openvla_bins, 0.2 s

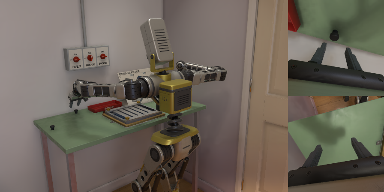R 275 -27 2020, 3 96 27, -78 19 -59, 80. L -516 69 1983, -34 72 60, -72 21 -66, 51. Base. Camera 652, -3 -96 -27

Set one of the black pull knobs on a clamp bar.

128 128 128 128 128 128 185 131 127 133 128 130 129 119 128 128 128
